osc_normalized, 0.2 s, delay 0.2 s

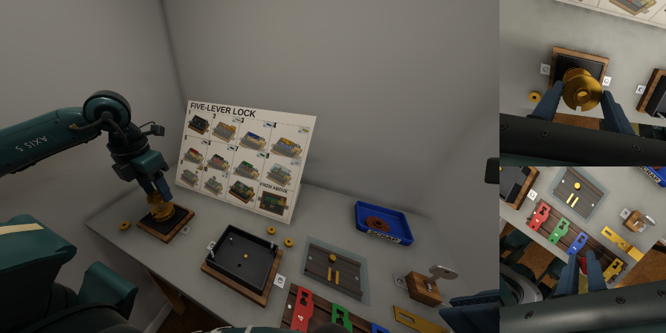R 253 -148 174, 14 14 -98, 74 -67 1, 12. L 298 374 107, 7 -7 -100, -4 -100 7, 55. Base. Head 24 34. Camera 110 36 401, 75 34 -56, 41 -91 0

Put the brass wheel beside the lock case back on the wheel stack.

[0.000, 0.000, 0.000, 0.000, 0.000, 0.000, 0.99, -0.001, 0.001, -0.004, 0.000, 0.000, 0.000, 0.17, 0.000, 0.000, 0.000, 0.000, 0.000]
